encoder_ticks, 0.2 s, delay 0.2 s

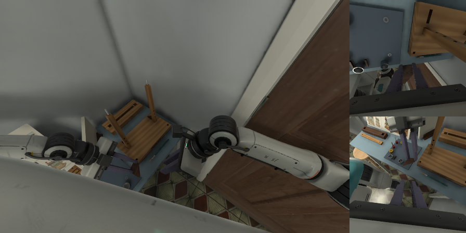R joints 52 23 -77 117 -110 71 -4, 274 84 873, -18 52 -84, 98 4 -19, 22. L joints 68 88 -120 132 -113 24 123, 262 231 796, 18 -50 -85, 96 -10 27, 29. Torso joints 392. Base. Head 14 53. Camera 142 18 1353, 59 15 -80, 25 -97 0
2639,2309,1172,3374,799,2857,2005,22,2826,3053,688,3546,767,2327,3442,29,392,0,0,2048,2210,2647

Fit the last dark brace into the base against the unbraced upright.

2692,2136,1193,3253,746,2916,2249,22,2747,3057,676,3520,637,2088,3600,0,392,0,0,2048,2210,2647
